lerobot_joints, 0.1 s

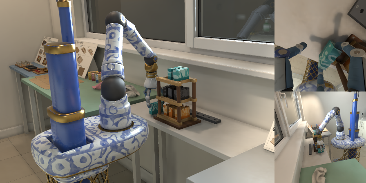R joints -57 31 -33 113 24 42 100, 427 211 62, 1 0 -100, -1 -100 0, 88, tips 0 -50 146, 46 27 147, -46 28 147. Torso joints 457. Base. Camera -615 -1195 627, 53 80 -27, 82 -57 -5
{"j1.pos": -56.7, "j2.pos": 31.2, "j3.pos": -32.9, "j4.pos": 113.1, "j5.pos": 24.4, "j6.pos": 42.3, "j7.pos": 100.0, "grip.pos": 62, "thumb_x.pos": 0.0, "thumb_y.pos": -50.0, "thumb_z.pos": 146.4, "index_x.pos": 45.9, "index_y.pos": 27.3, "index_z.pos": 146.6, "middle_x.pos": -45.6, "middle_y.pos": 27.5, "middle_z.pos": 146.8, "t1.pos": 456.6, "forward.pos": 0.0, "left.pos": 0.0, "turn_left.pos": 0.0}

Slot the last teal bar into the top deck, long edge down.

{"j1.pos": -59.5, "j2.pos": 26.6, "j3.pos": -36.1, "j4.pos": 111.5, "j5.pos": 20.2, "j6.pos": 47.5, "j7.pos": 103.5, "grip.pos": 51, "thumb_x.pos": 0.0, "thumb_y.pos": -49.9, "thumb_z.pos": 146.1, "index_x.pos": 40.0, "index_y.pos": 26.7, "index_z.pos": 146.5, "middle_x.pos": -39.7, "middle_y.pos": 26.9, "middle_z.pos": 146.7, "t1.pos": 456.7, "forward.pos": -0.1, "left.pos": 0.0, "turn_left.pos": 0.0}
